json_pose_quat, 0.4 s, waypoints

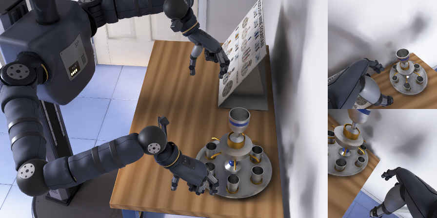R 639 -276 153, 0 -4 -100, 95 30 -1, 90, tips 15 -6 124, 23 99 126, 6 99 125, -10 40 66, -21 39 59. L 574 45 308, 6 -25 -97, -98 -20 -1, 72, tips 15 -3 125, 24 -90 126, 6 -90 125, -10 -41 64, -22 -40 58. Base. Camera 853 -927 1086, -30 67 -68, 93 37 -4
{"right": {"position": [0.639, -0.276, 0.153], "rotation": [0.013, 0.593, 0.805, -0.017], "gripper": 0.090, "thumb": [0.015, -0.006, 0.124], "index": [0.023, 0.099, 0.126], "middle": [0.006, 0.099, 0.125], "ring": [-0.010, 0.040, 0.066], "little": [-0.021, 0.039, 0.059]}, "left": {"position": [0.574, 0.045, 0.308], "rotation": [0.077, 0.769, -0.626, 0.102], "gripper": 0.072, "thumb": [0.015, -0.003, 0.125], "index": [0.024, -0.090, 0.126], "middle": [0.006, -0.090, 0.125], "ring": [-0.010, -0.041, 0.064], "little": [-0.022, -0.040, 0.058]}, "base": [0.000, 0.000, 0.000]}

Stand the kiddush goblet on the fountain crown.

{"right": {"position": [0.640, -0.276, 0.153], "index": [0.023, 0.099, 0.125]}, "left": {"position": [0.559, 0.055, 0.304], "rotation": [0.080, 0.769, -0.627, 0.097], "ring": [-0.010, -0.040, 0.066], "little": [-0.021, -0.040, 0.059]}}
